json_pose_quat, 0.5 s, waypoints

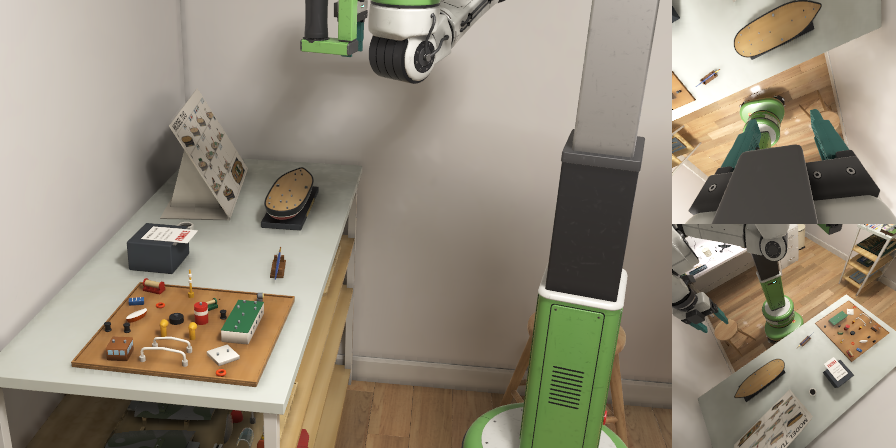R 566 -337 1306, 0 0 -100, 2 -100 0, 73. Base. Camera -148 1606 1692, 33 -86 -39, -93 -37 2
{"arm": {"position": [0.566, -0.337, 1.306], "rotation": [0.000, 1.000, 0.012, -0.001], "gripper": 0.073}, "base": [0.000, 0.000, 0.000]}

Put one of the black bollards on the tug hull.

{"arm": {"position": [0.671, -0.191, 1.213], "rotation": [0.000, 0.998, 0.059, -0.002], "gripper": 0.025}}
